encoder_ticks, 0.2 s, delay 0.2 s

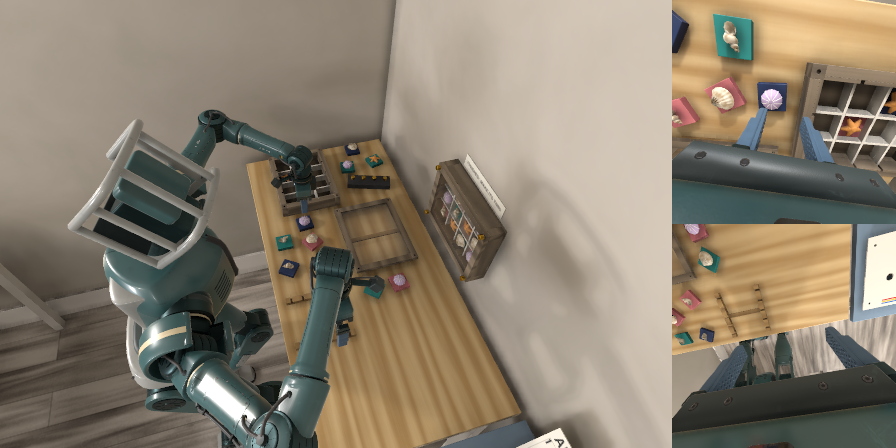R joints 131 53 -102 116 -59 98 -118, 358 -213 321, 0 0 -100, 0 -100 0, 110. L joints 78 70 -86 113 -96 85 -145, 404 328 88, 0 0 -100, 12 99 0, 47. Torso joints 352. Base. Camera 242 -619 1180, 17 60 -78, 96 -28 0
3536,2656,884,3366,1372,3168,707,110,2938,2847,1070,3328,952,3020,402,47,352,0,0,2048

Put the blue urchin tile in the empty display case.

3536,2656,885,3367,1372,3168,707,110,2931,2824,1065,3353,941,3015,406,47,352,0,0,2048
